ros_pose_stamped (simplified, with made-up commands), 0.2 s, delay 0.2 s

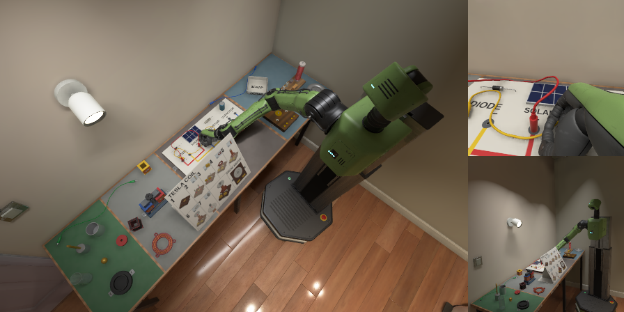R 414 -552 21, 51 2 -86, 5 -100 0, 0, tips 17 43 106, 19 55 106, 6 43 74, -10 40 66. Base. Camera 664 82 1238, -26 -35 -90, -81 59 1
pose: {position: {x: 0.4142, y: -0.5523, z: 0.0205}, orientation: {x: -0.964, y: -0.026, z: -0.265, w: 0.005}}
gripper: {position: 0.0000}
thumb: {thumb_x: 0.0172, thumb_y: 0.0434, thumb_z: 0.1061}
index: {index_x: 0.0189, index_y: 0.0547, index_z: 0.1063}
middle: {middle_x: 0.0065, middle_y: 0.0433, middle_z: 0.0741}
ring: {ring_x: -0.0099, ring_y: 0.0403, ring_z: 0.0660}
base: {forward: 0.0000, left: 0.0000, turn_left: 0.000}

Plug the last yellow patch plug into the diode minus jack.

pose: {position: {x: 0.4147, y: -0.5551, z: 0.0218}, orientation: {x: -0.967, y: -0.005, z: -0.256, w: -0.002}}
gripper: {position: 0.0132}
thumb: {thumb_x: 0.0177, thumb_y: 0.0276, thumb_z: 0.1068}
index: {index_x: 0.0172, index_y: 0.0674, index_z: 0.1080}
middle: {middle_x: 0.0057, middle_y: 0.0432, middle_z: 0.0738}
ring: {ring_x: -0.0099, ring_y: 0.0403, ring_z: 0.0662}
base: {forward: -0.0001, left: 0.0000, turn_left: 0.000}
